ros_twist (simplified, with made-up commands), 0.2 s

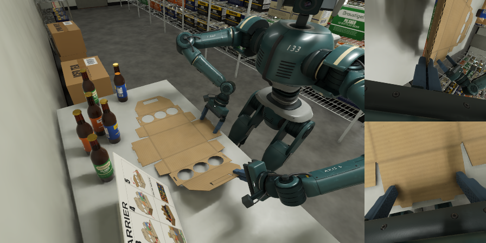R 336 -109 819, 42 -2 -91, -3 -100 0, 108. L 470 226 907, -2 -79 -62, -3 -62 79, 1. Base. Camera 858 487 1507, -40 -65 -65, -86 51 1

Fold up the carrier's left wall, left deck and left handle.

right_twist: {linear: {x: -0.001, y: 0.001, z: -0.015}, angular: {x: 0.00, y: 0.00, z: 0.00}}
right_gripper: {position: 0.108}
left_twist: {linear: {x: 0.000, y: 0.000, z: 0.000}, angular: {x: 0.00, y: 0.00, z: 0.00}}
left_gripper: {position: 0.000}
cmd_vel: {linear: {x: 0.000, y: 0.000}, angular: {z: 0.00}}
